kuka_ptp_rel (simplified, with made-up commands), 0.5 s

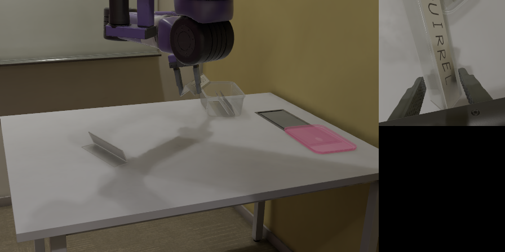R joints 25 88 94 80 80 82 -16, 538 -533 135, -20 0 -98, -98 -4 20, 58. Torso joints 362. Camera -101 1165 645, 33 -88 -34, -93 -36 3

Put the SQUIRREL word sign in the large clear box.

PTP_REL {A1 16.72, A2 -2.23, A3 -2.62, A4 -23.75, A5 -3.25, A6 -2.55, A7 -6.70}
GRIP(54.4)
